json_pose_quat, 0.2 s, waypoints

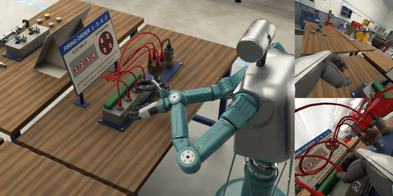R 694 74 911, 85 53 -5, 53 -85 1, 12, tips 18 35 124, 25 61 125, 7 61 125. L 545 342 1004, 80 -26 -54, -22 -97 12, 27, tips 15 -26 124, 24 -68 125, 6 -68 126. Base. Camera -290 1657 2339, 39 -67 -63, -87 -50 -1
{"right": {"position": [0.694, 0.074, 0.911], "rotation": [0.187, -0.696, -0.202, -0.664], "gripper": 0.012, "thumb": [0.018, 0.035, 0.124], "index": [0.025, 0.061, 0.125], "middle": [0.007, 0.061, 0.125]}, "left": {"position": [0.545, 0.342, 1.004], "rotation": [0.109, 0.874, -0.070, 0.469], "gripper": 0.027, "thumb": [0.015, -0.026, 0.124], "index": [0.024, -0.068, 0.125], "middle": [0.006, -0.068, 0.126]}, "base": [0.000, 0.000, 0.000]}

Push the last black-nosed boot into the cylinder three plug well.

{"right": {"position": [0.695, 0.074, 0.913], "rotation": [0.189, -0.702, -0.199, -0.657], "gripper": 0.000, "thumb": [0.019, 0.064, 0.111], "index": [0.022, 0.047, 0.119], "middle": [0.006, 0.047, 0.118]}, "left": {"position": [0.546, 0.342, 1.004], "thumb": [0.016, -0.025, 0.124]}}
